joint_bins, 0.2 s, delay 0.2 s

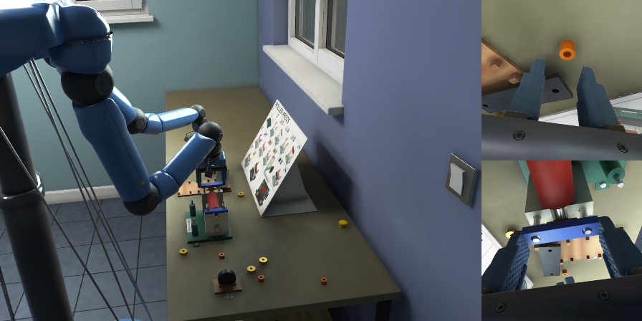R joints -27 10 102 15 -97 -41, 469 44 135, 10 33 -94, -95 31 1, 74. L joints 22 31 54 20 -84 -88, 610 343 47, 16 -31 -94, 90 44 1, 36. Torso joints 726. Base. Camera -76 -1279 868, 41 81 -42, 89 -46 -3

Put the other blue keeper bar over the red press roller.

129 127 126 128 130 127 177 128 128 128 128 128 128 98 128 128 128 128
